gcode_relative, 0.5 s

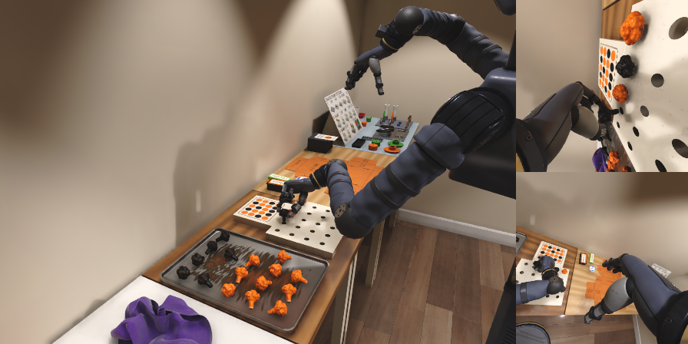R 440 34 476, 0 0 -100, 100 0 0, 96, tips 15 -12 123, 21 106 124, 4 106 125, -13 107 122, -28 104 102. L 550 250 73, -7 72 -69, -100 -9 0, 19, tips 15 -23 124, 15 -70 125, 6 -45 63, -10 -42 56, -22 -42 51. Base. Camera -187 1017 673, 69 -60 -40, -66 -75 1

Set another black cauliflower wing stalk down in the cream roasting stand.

T2 G91 G1 X-0.6 Y0.9 Z-16.6 A0.0 B0.0 C0.0 S4.0
